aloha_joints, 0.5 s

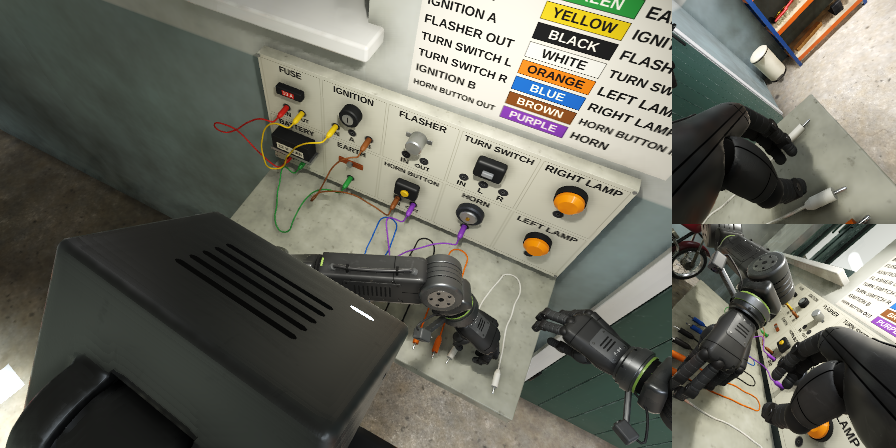R joints 43 83 -66 107 155 -38 -100, 444 -263 172, 27 43 -86, 25 83 49, 22, tips 13 22 104, 20 56 105, 5 57 105, -8 34 56, -18 33 50. L joints 44 2 -70 83 56 -63 -23, 402 -175 56, 0 0 -100, 1 100 0, 22, tips 13 -22 105, 20 -56 106, 5 -57 105, -8 -34 56, -18 -33 50. Torso joints 766. Base. Camera 77 -77 868, 47 26 -84, 48 -88 -1
[0.777, 0.029, -1.214, 1.455, 0.978, -1.106, -0.408, 0.27, 0.013, -0.022, 0.105, 0.020, -0.056, 0.106, 0.005, -0.057, 0.105, -0.008, -0.034, 0.056, -0.018, -0.033, 0.050, 0.759, 1.440, -1.160, 1.872, 2.698, -0.663, -1.748, 0.27, 0.013, 0.022, 0.104, 0.020, 0.056, 0.105, 0.005, 0.057, 0.105, -0.008, 0.034, 0.056, -0.018, 0.033, 0.050, 0.766, 0.000, 0.000, 0.000]

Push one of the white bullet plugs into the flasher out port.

[0.777, 0.033, -1.213, 1.459, 0.979, -1.109, -0.408, 0.27, 0.013, -0.022, 0.105, 0.020, -0.056, 0.106, 0.005, -0.057, 0.105, -0.008, -0.034, 0.056, -0.018, -0.033, 0.050, 0.762, 1.440, -1.161, 1.878, 2.691, -0.656, -1.740, 0.27, 0.013, 0.022, 0.104, 0.020, 0.056, 0.105, 0.005, 0.056, 0.105, -0.008, 0.034, 0.055, -0.018, 0.033, 0.050, 0.766, 0.002, -0.066, 0.002]
